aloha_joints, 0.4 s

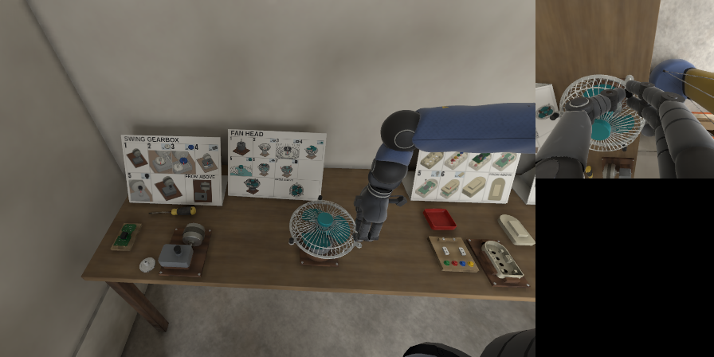R joints 98 71 -115 132 -75 -10 -14, 506 -407 216, 1 0 -100, -96 29 -1, 0, tips 0 -10 177, 15 11 178, -15 14 179. Torso joints 891. Base. Camera 136 -27 890, 69 -16 -71, -23 -97 0
[1.703, 1.235, -2.000, 2.302, -1.313, -0.180, -0.237, 0.00, 0.000, -0.010, 0.177, 0.015, 0.011, 0.178, -0.015, 0.014, 0.179, 0.891, 0.000, 0.000, 0.000]

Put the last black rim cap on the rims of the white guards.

[1.691, 1.221, -1.999, 2.294, -1.308, -0.162, -0.250, 0.00, 0.000, -0.006, 0.175, 0.015, 0.008, 0.177, -0.015, 0.011, 0.177, 0.891, 0.000, 0.000, 0.001]
